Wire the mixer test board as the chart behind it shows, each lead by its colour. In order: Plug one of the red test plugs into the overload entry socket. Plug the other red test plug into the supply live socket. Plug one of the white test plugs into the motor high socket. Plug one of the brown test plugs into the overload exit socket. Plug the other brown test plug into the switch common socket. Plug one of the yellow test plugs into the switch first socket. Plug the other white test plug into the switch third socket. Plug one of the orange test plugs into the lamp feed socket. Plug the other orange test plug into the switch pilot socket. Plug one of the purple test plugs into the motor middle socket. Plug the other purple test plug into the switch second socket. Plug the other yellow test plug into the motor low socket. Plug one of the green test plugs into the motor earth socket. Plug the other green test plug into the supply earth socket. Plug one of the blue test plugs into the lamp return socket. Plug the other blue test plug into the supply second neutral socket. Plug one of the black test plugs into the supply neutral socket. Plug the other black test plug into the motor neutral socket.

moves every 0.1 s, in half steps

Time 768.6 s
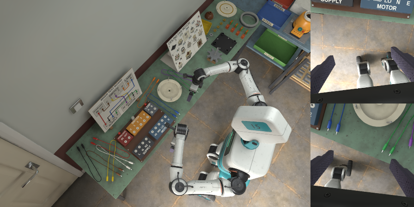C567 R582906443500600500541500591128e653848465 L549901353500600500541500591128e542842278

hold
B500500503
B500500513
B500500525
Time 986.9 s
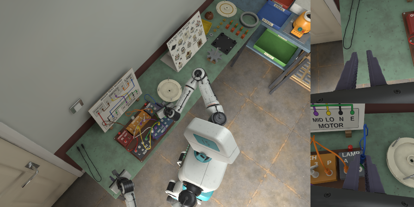C567 R518926427459572557581500558011e585850447 L450906300461586532563500578021e501856208

hold
hold
hold
R499514498
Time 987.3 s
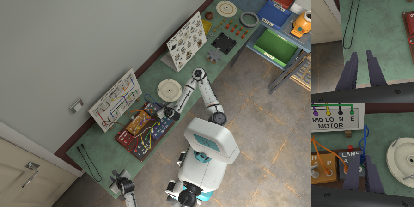C567 R518926428459572557581500558011e585850447 L450906300461586532563500578021e501856208

R499528498
R500540497501500502500
R500544497
R500538497
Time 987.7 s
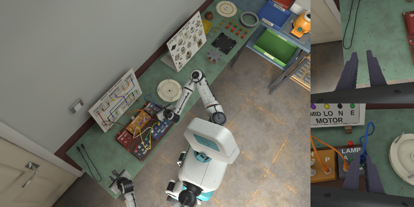C567 R518934427459571558582500558011e582854446 L450906300461586532563500578021e501856208

R500528500500498500500
R500520500e492504496
R500514500
R500512500
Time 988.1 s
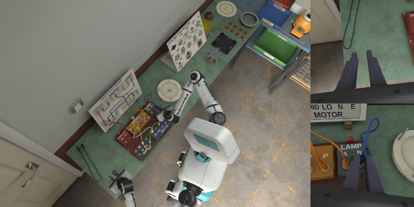C567 R518939427458570557581500559011e581856445 L450906300461586532563500578021e501856208

R502512499
hold
R500506500
hold
hold
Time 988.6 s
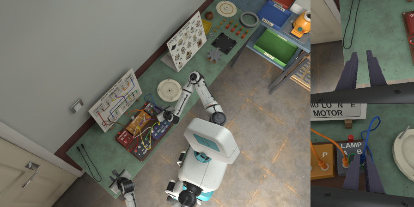C567 R518940427458570558581500558011e580857445 L450906300461586532563500578021e501856208

R503510500497500497500
R504518499
R507526499495500494500
R512532498494500492500
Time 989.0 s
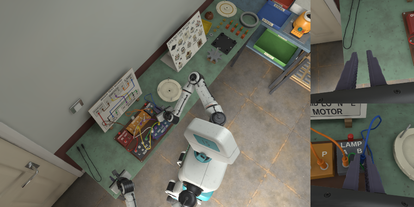C567 R518941427459571557581500559011e580858445 L450906300460586532563500578021e501856208

R512528498
R512524498
R506514501496500495500
R500502500499500498500
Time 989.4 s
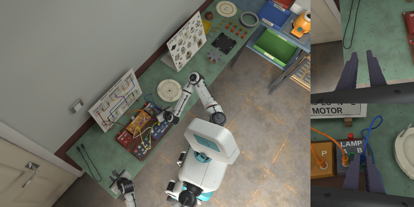C567 R518942427458570557581500559011e580858445 L450906300461586532563500578021e501856208

R500500500
hold
R500500500500500500500
hold
hold
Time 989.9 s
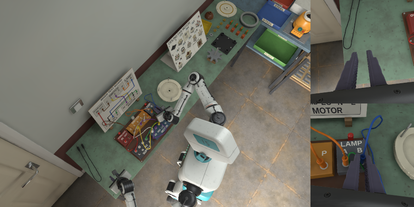C567 R518942427458571557581500559011e580858445 L450906300461586532563500578021e501856208

R500500500500500500512
hold
hold
hold
R500498500
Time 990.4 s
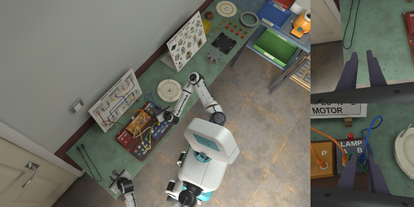C567 R518942427459571557581500559023e580858445 L450906300461586532563500578021e501856208

R503492495
R512482486
R525460467e490484498
R536442453497502497500
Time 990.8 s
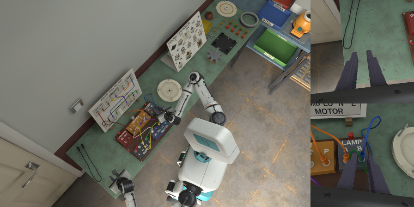C567 R521937423458571557581500559023e580857445 L450906300461586532563500578021e501856208

R542448456484500474500
R543464470468496451500
R543480483458494444500
R542494492454494442500
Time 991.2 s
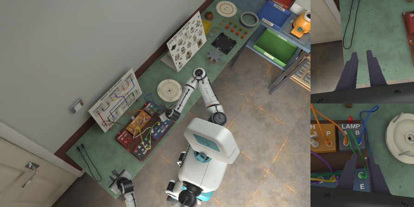C567 R530928416481590540578489562023e586848447 L450906300461586532563500578021e501856208

R537506504452492444500
R533516512449492446500
R528524516446492449500e497508500
R528526519444492450500e475516494
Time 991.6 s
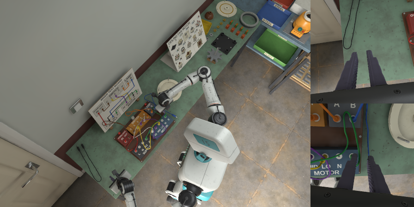C567 R537931418519598503568485571023e590847448 L450906300460586532563500578021e501856208

R526528520445492451500e456526490
R523530520446492456500
R521534519450494463500
R519538521456496468500
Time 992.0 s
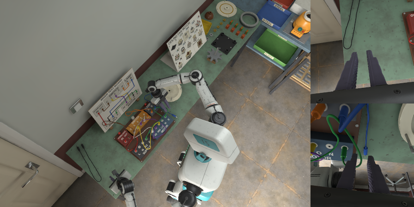C567 R543938422550580467561495579023e578856445 L450906300460586532563500578021e501856208

R517536517471496480500
R509530511488498492500
R503518507
R501508504
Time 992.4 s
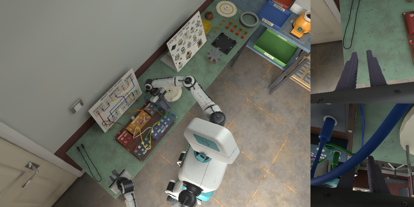C567 R545944425558569456559501580023e571864440 L450906300460586532563500578021e501856208

hold
hold
R500498503
R491488508
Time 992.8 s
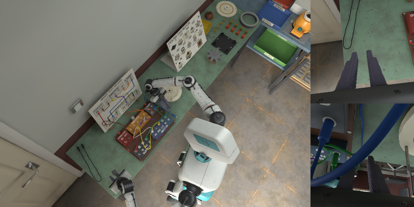C567 R545944425558569457559500580023e572863441 L450906300461586532563500578021e501856208

R479476515
R471466521
R470462527
R484466534
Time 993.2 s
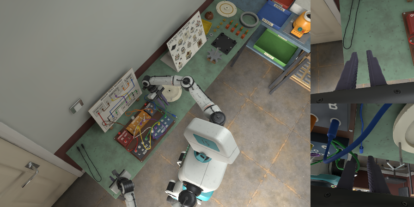C567 R539937429558569457559500580023e567862438 L450906300461586532563500578021e501856208

R503478539
R526500526
R541522506
R544534485e542496520
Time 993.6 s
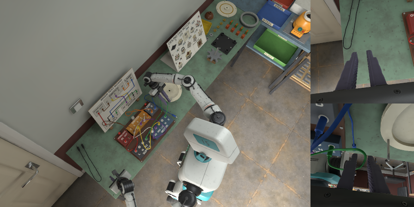C567 R544937434558569457559500580023e570861440 L450906300461586532563500578021e501856208

R540536473
R528534465
R516530459
R500518462
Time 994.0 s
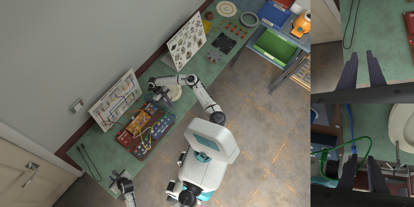C567 R550944427558569457559500581023e576862443 L450906300461586532563500578021e501856208

R490508472
R490502485
hold
hold
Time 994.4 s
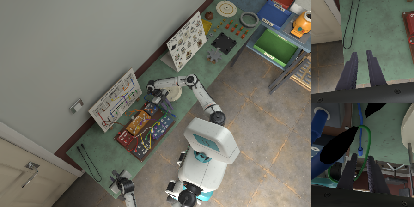C567 R549945423558569457559500580023e575863442 L450906300461586532563500578021e501856208

hold
R486486508504500505500
R475470517509500511500
R472462520515500521500
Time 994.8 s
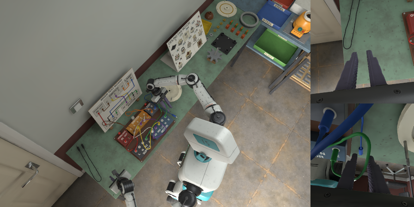C567 R545941425554575461559500581023e576860443 L450906300461586532563500578021e501856208

R475460520521500529500
R480456516525500534500
R484456513525500534500
R486452508524500532500
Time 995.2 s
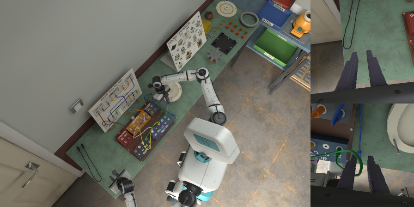C567 R541932429532592477559500581023e590851448 L450906300461586532563500578021e501856208

R488446507521500529500e564466510
R489436506514500520500e542468505
R489432506506500511500
R491442505503500503500
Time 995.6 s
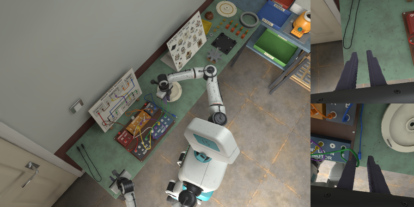C567 R538918430519597486559500580023e600845449 L450906300461586532563500578021e501856208

R495458504
R497478503
hold
hold
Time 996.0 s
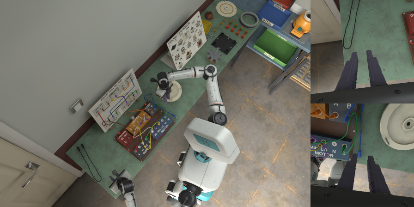C567 R538913431520597486559500581023e599843449 L450906300461586532563500578021e501856208

hold
R515512496496500495500
R531526491492500491500
R538532490486500483500
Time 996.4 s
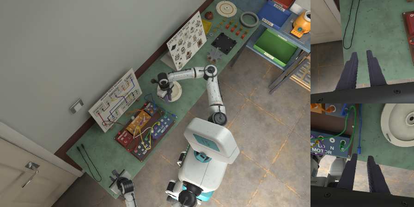C567 R542917429525595482559500581023e600845449 L450906300461586532563500578021e501856208

R539530491481500474500
R535528492479500471500
R531526491479500471500
R529530492480500472500
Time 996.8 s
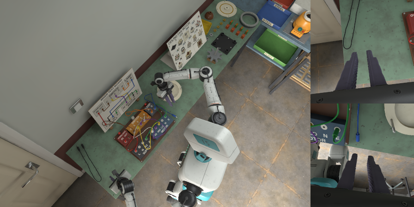C567 R550923427544584467559500580023e594849449 L450906300461586532563500578021e501856208

R525536493480500472500
R515548493481500474500e447526486
R503558495485500479500
R492566493491500489500
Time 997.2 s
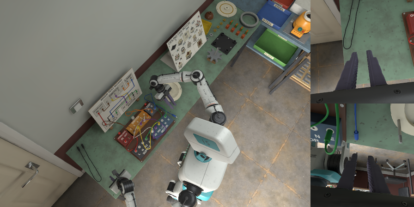C567 R552934426558569457560500580023e583855446 L450906300461586532563500578021e501855208

R487568490
R484554490
R484534487
R490518490
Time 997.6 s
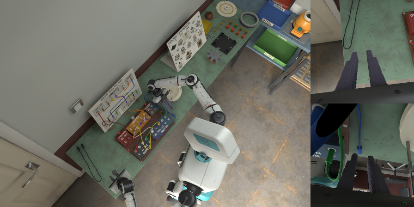C567 R549945423558569457559501580023e576862443 L450906300461586532563500578021e501855208

hold
hold
hold
R506500495
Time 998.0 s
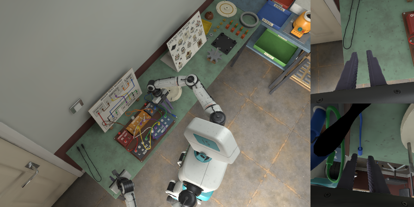C567 R549945423558569457559500580023e576863442 L450906300461586532563500578021e501855208

R511504488500498500500
R516508485502492499500
R518514481502488499500
R518520481500488500500
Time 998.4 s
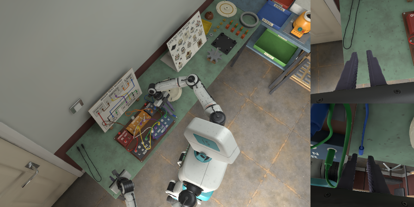C567 R553947419561569461554500584023e577863443 L450906300461586532563500578021e501855208

R517526483500490500500
R513528487
R508528491e496506498
R505522496
